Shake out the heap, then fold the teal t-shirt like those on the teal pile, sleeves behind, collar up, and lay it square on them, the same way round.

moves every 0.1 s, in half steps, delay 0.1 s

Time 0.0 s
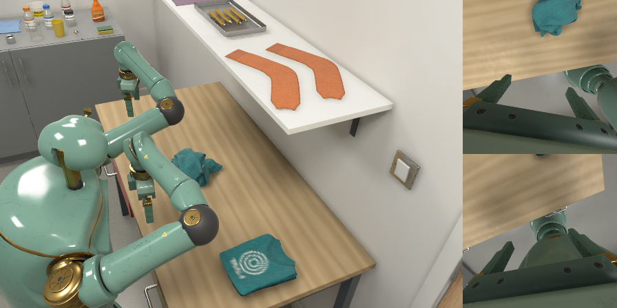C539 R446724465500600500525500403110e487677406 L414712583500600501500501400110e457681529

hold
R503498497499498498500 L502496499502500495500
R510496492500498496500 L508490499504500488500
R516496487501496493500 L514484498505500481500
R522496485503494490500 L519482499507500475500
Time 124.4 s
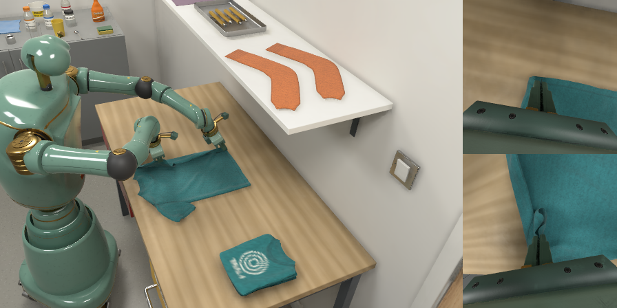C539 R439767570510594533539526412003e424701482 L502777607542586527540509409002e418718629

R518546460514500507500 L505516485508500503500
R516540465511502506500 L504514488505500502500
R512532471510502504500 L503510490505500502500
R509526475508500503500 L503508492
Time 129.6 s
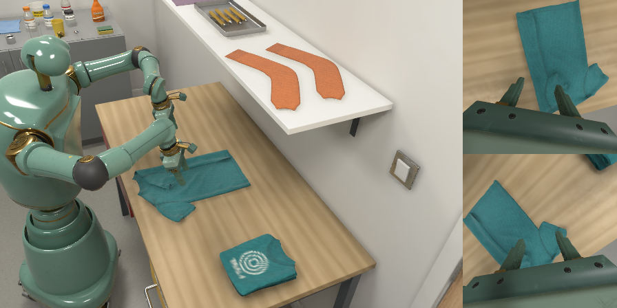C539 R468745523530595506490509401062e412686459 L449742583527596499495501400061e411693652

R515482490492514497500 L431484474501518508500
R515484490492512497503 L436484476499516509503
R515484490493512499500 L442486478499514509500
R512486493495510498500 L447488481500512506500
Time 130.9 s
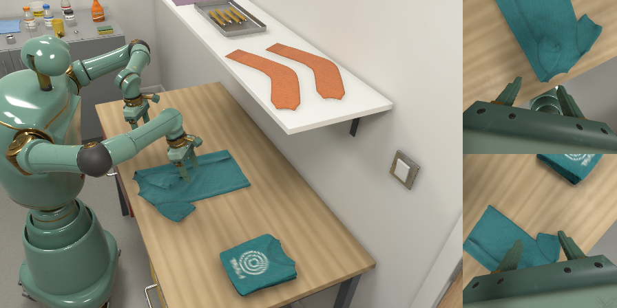C539 R475738519533594491472500404071e414681466 L424736574517598495472500404070e411685649

B500498502
B500492508
B500484517
B500475526
B501467534
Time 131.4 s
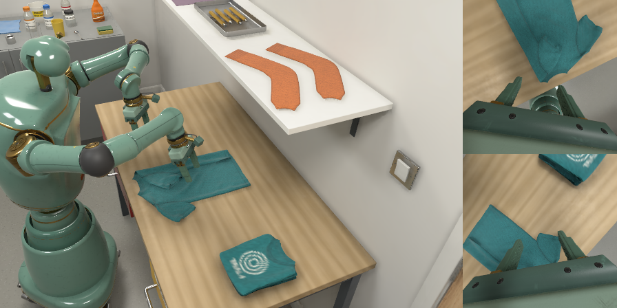C539 R476738520533594492474500403071e416681465 L423736573517598495474500403070e409685648

L499498498 B502460542
B502454549
B502448555
B503443559
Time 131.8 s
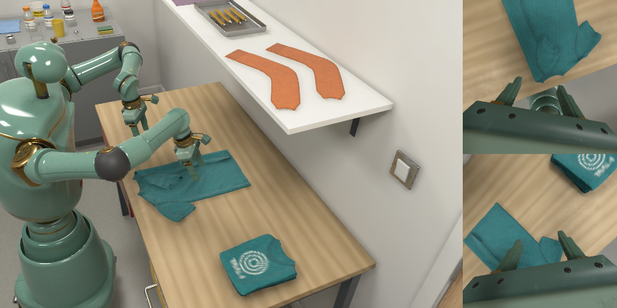C539 R482738522534594495485500401071e428681461 L423736569517598498486500401070e400685641

B503439563
B503437565
B504436567
B504436567
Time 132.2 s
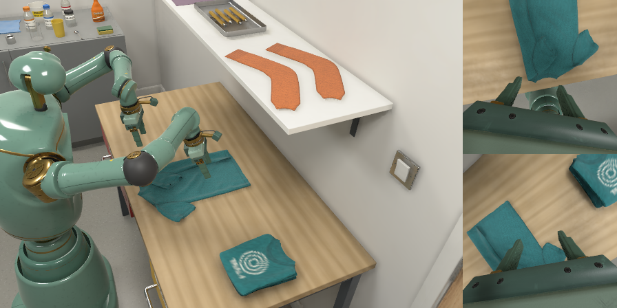C539 R489738527534594501503500400071e448681457 L423736563517598501504500400070e388685630

B504437565
B503439564
B503442560
B502447555
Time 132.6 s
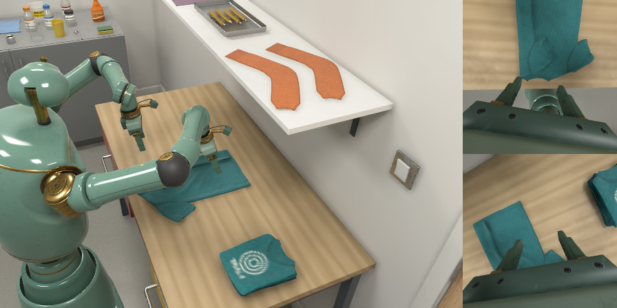C539 R497738534533594508522500403071e469681457 L425736556517598504523500403070e377685615

B502453550
B502460542
B501467534
B500474526
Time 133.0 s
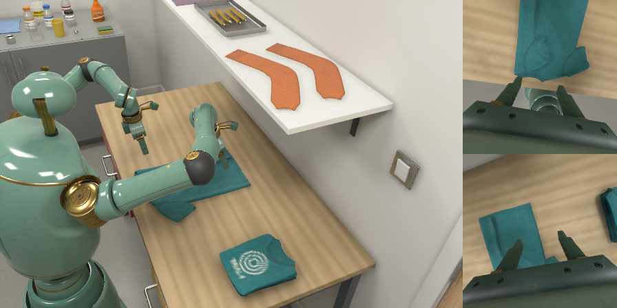C539 R501738540531594513536500407071e485681460 L427736552516598507537500407070e371685603

R497498499499500498500 B500483518
B500491509
hold
hold
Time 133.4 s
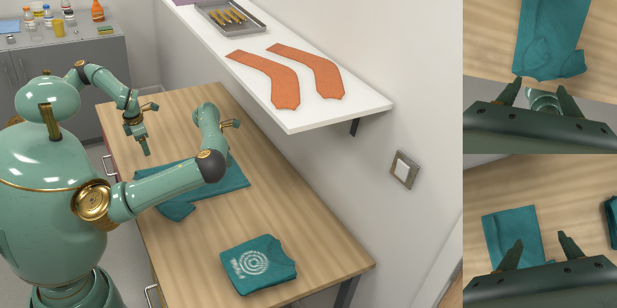C539 R503738542531594514541500409071e491680462 L428736550516598507542500409070e369685598

hold
R506512504502500499495 L510512483502500499495
R515526511504500498489 L523526467503500497490
R523538514504500498500 L535538453503500497500
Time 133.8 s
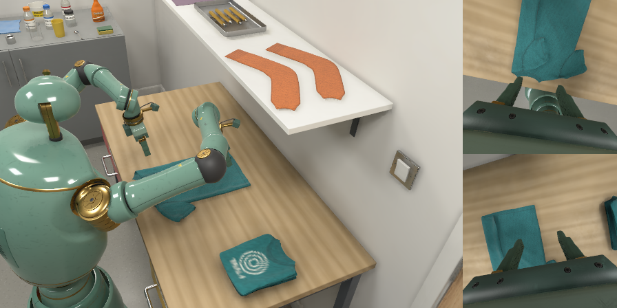C539 R503739542532594514541500409066e491681462 L429737549516598508542500409065e371685597

R525542518503500497495 L541542447505502496496
R525546520505502496500 L545548441505502496500
R528550521507502495495 L549552435506502493495e572534449
R531552522507500495500 L551556434506500493500e569540446
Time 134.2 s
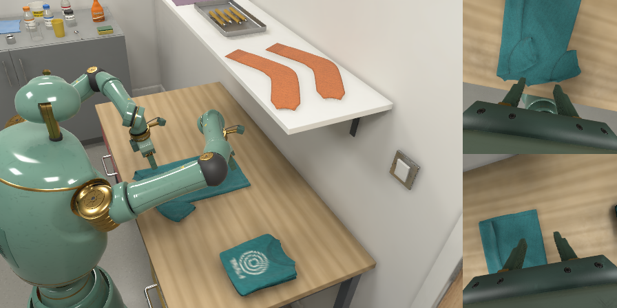C539 R509748546533593516541501409055e492686465 L437746538518598511541503409056e383688590

R531554524507500495495 L552556431506500493496e568542438
R531552524507500495500 L552556431506502493500e562536434
R531552522507500495495 L550554432505502491495e553538435
R528548521 L548550437503502492500
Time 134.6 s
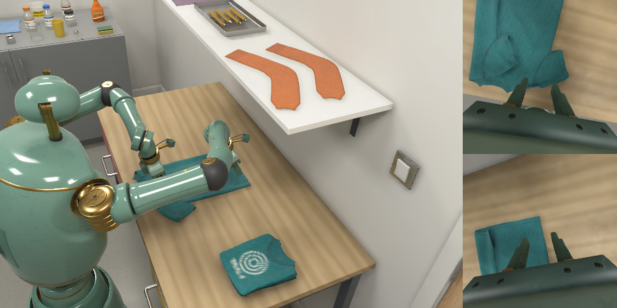C539 R515759551536591520541504409045e493694469 L448757524522596515541505409047e397696577

R525544520506502498495 L542546444504500494496
R520538518506502498500 L536540451504500494500
R518530512505500496500 L529532460
R509516507 L518516475501502497500
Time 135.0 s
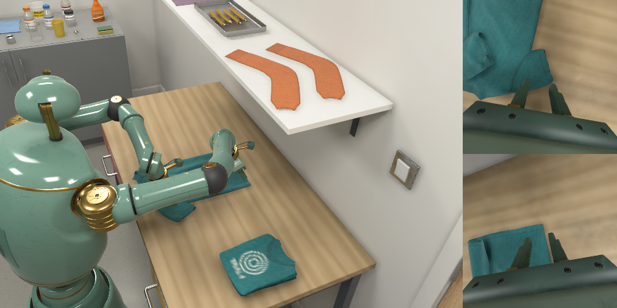C539 R521769555538590522540506408035e492701472 L457767513526595519541507409038e406703563

hold
L499500498
hold
hold
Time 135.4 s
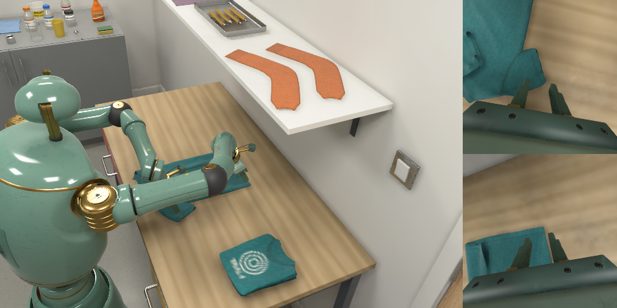C539 R522771556539589524540506409035e492703473 L459770510527594519540507409038e407705560

hold
R506516504 L504520498
R514534507 L508540499
R516546508 L510552498
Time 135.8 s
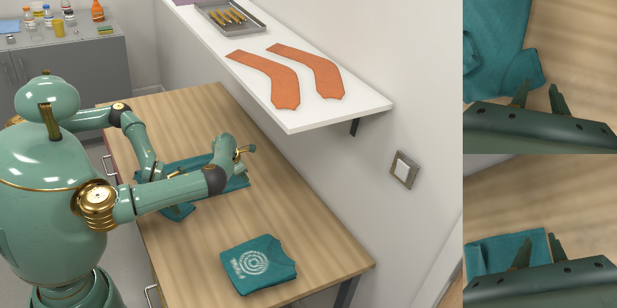C539 R523773557539589524540506409035e492704474 L460773509527594519540507409038e407706560

R516542507 L508548499
R509534505 L504540498
R503528501 L501532497
R500522500 L499526498
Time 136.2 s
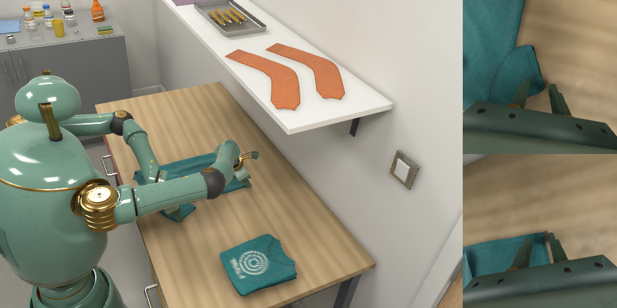C539 R526782558539589524540506409035e491710477 L461782509527594519540507409038e408713558

R497518499 L499520498
L498510501
hold
hold
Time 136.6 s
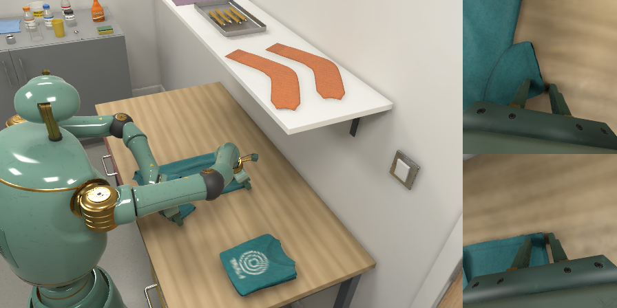C539 R526784558540589524540506409035e490712477 L461785509527594519540507409038e408716557

R498506501501500502494 L498502501500500500493
R499506503501500502488 L499502503500500500487
R498506505
R498506505500500500494 L498502505501500502493
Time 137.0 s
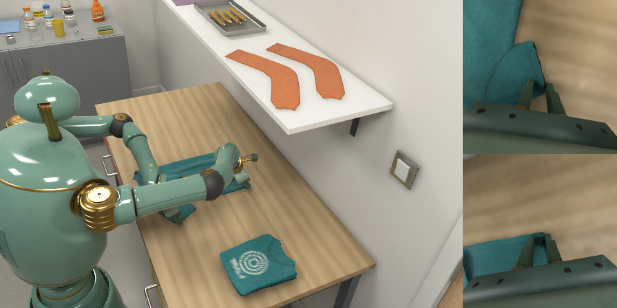C539 R526784558539589524540507409023e490712477 L461785509528594519540507409025e407716558

R496506506
R497506503500500500494 L500502504500500500494
R498506505 L500502504
R497506503498500501497 L500502504500500500496
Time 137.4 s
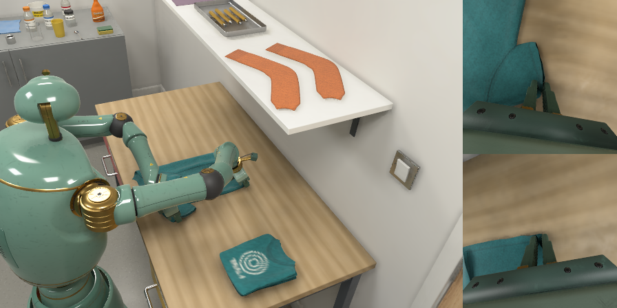C539 R525784559540589524540507409011e490712478 L461785510527594519540507409012e407716558

R497506503 L498502505
R497508503498500501495 L497504503500500500495
hold
R497508503 L500504504
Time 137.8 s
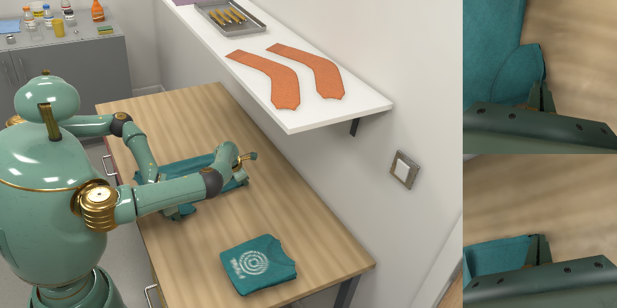C539 R525784560540589524540507408002e490712479 L461785510528594519540507408003e407716559

hold
hold
hold
R497502503 L497492508
R496496506502500499500 L495480513
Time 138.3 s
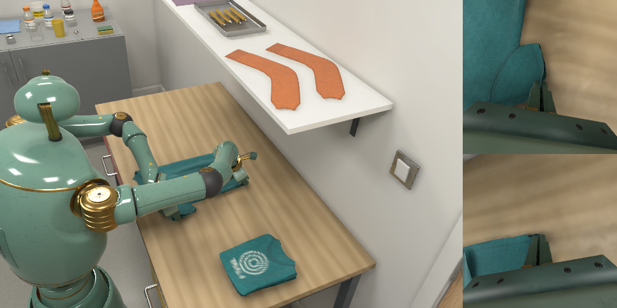C539 R525784560540589524540507408002e489712480 L461785511527594519540507408003e407716559

R497488508 L493470516
R497480508501500497500 L492462516
R494474511500500496500 L490454519
R492474512502500495500 L488450522e488472529
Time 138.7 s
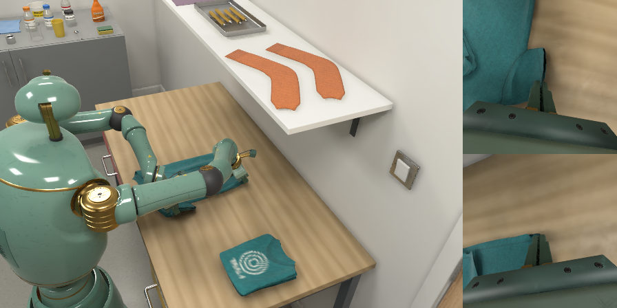C539 R524781562541588524540507409002e489711480 L459779514528594519540507409003e406712562

R492478516502500495500 L484450535493500503500
R493482520501500493500 L477450544486500503500
R490484523501500493500 L475450551483500505500
R490486523501500493500 L474454552483500505500
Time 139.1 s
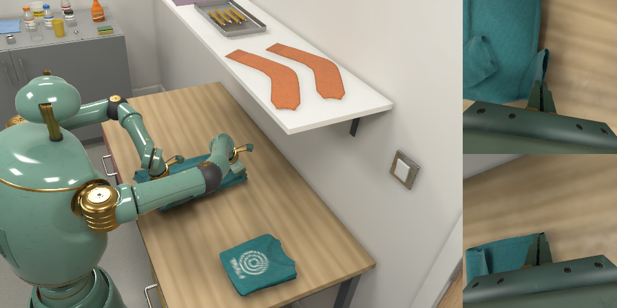C539 R523777566545586525540506409002e488709482 L455768522526596513540501408003e401706572

R490488523501500491500 L473466556484500502500
R488490524501500491500 L471478561484500498500
R487492527501500491500 L469484567484500493500
R487492527501500493500 L469486567484500493500
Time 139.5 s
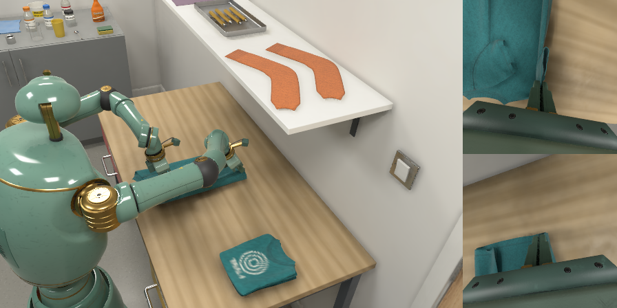C539 R521775571549583526540504409002e486708487 L450762534526597501540490409003e390705586

R486498529501500493500 L468502569484500493500
R485506532501500493500 L467518574484498493500
R482510535499500492500 L466528576484498493500
R482510535499500492500 L466530574484500493500
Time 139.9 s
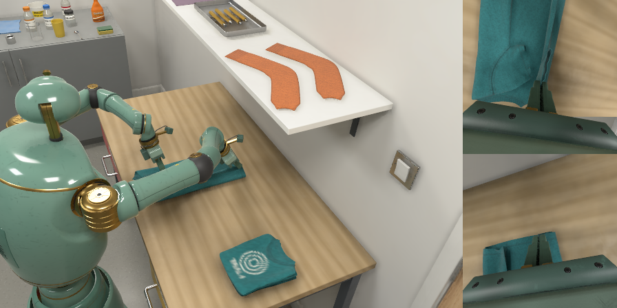C539 R518775577553580526540503409002e481709493 L443763549531595490539478411003e373711599

R484512530 L467538572486500493500
R485514528 L469546567486500493500
R487516527499500498500 L474546558486500493500
R490514523 L477542550489500494500
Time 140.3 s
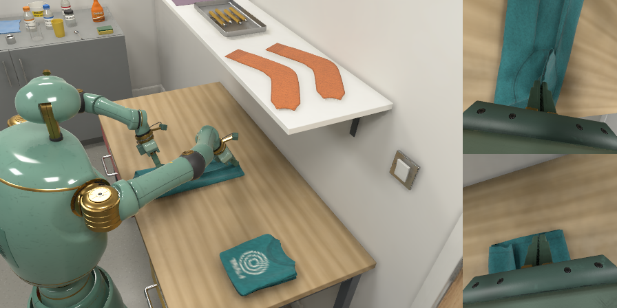C539 R515778584556579525540501408002e475713500 L437772564535591480538467414003e354721606

R490512519499500498500 L481534542490498496500
R493508514 L483526533492498497500
R494504507 L490514519
L496506506499500498500
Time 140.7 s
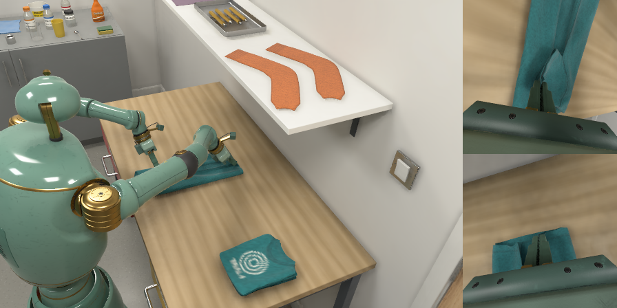C539 R513781588556579525540500408002e469716505 L433778572538589474537460416003e344727607

hold
hold
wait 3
L501498497
hold
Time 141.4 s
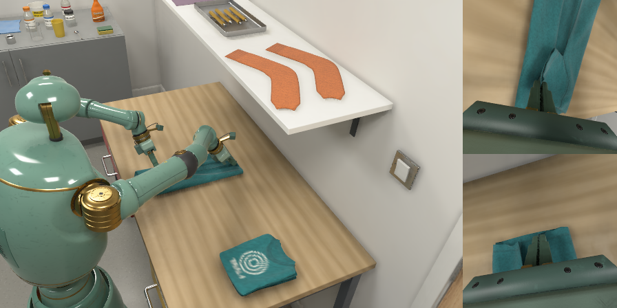C539 R513781588556579525540500408002e468717506 L433779572538589474537460416003e342728606

hold
L499500498498500501500
hold
R500500500500500500514 L499500498500502500515
R500500500500500500509 L499502498500500500508
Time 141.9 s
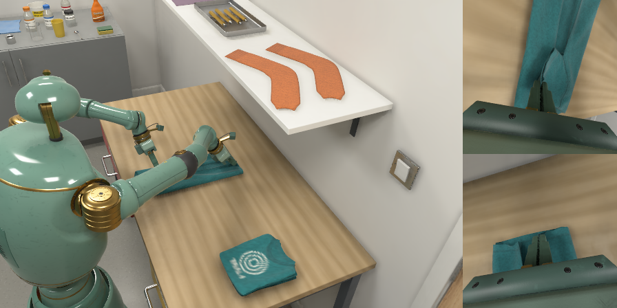C539 R513781588556579525540500408002e468717506 L433779572538589473537459417003e343728606

R500502500500500500517 L500502496500500500510
R500502500 L502504495
R498498501 L500498496
R496488500 L496490502
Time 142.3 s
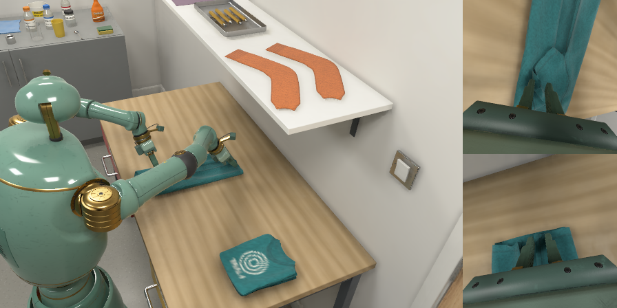C539 R513781588556579525540500408022e468717506 L434779571538589473537459416022e343728606

R492478501 L494480507503500501503
R493472503 L493474509
R491470504500500500504 L493468509504500500500
R489464505 L492464512504500500500
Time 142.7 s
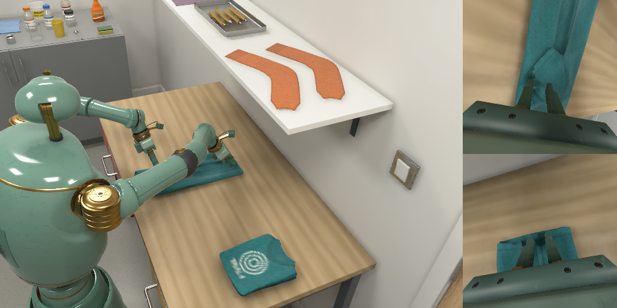C539 R512778588556579525540500408022e468715506 L433776573537589475537460416025e343726607

R474462483500508506504 L485462506507510501504
R450464445504524520500 L475466493511526500500
R431466416506536530500 L470468484515538500500
R426468407507540532500 L468470481517540500500
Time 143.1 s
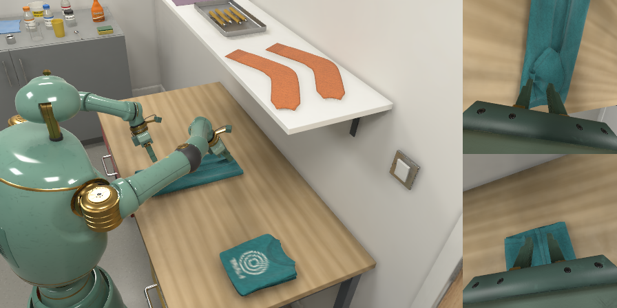C539 R506771585553582522533504406028e473707502 L430769574536590476530465411029e341721608

R424470410507540532504 L469470482517540500504
R428472413506538530500e541476442 L469472482514540498500
R432470418504536531500 L472472483514538498500
R433472421504534531500 L472474483514536498500
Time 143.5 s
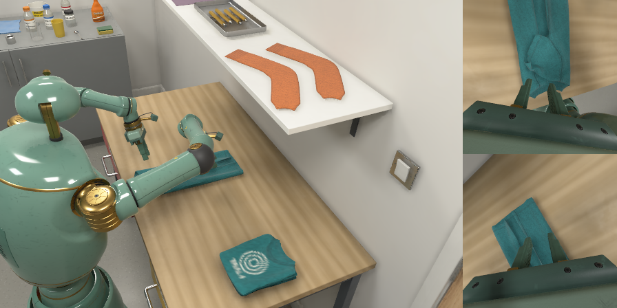C539 R491764567540591515505514401032e484698489 L423763570530593477502476403033e340717609

R435472425505534528505 L472474485515534500504
R436474429504534526500 L474476485513532501500
R440474432504532526500 L477476486513532499500
R442476433503530524500 L478478488511530500500
